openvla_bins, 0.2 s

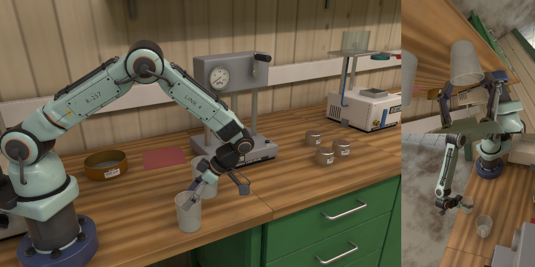R -29 159 721, -60 71 37, -11 39 -92, 64. Camera 510, -5 -92 -38

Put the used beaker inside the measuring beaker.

128 116 123 128 130 129 170
